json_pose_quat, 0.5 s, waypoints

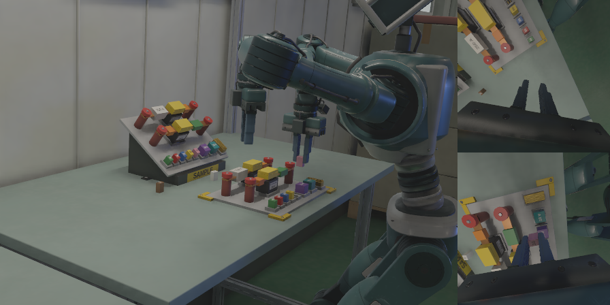R 262 -74 107, 0 -1 -100, -97 23 0, 19. L 348 188 201, 0 1 -100, -52 85 1, 22. Base. Camera -12 1431 480, 30 -92 -24, -94 -32 7
{"right": {"position": [0.262, -0.074, 0.107], "rotation": [0.003, 0.622, -0.783, 0.002], "gripper": 0.019}, "left": {"position": [0.348, 0.188, 0.201], "rotation": [0.000, 0.270, -0.963, -0.008], "gripper": 0.022}, "base": [0.000, 0.000, 0.000]}

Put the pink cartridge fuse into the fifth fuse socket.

{"right": {"position": [0.257, -0.008, 0.056], "rotation": [0.001, 0.620, -0.784, -0.001], "gripper": 0.000}, "left": {"position": [0.348, 0.187, 0.202], "rotation": [0.000, 0.270, -0.963, -0.007]}}
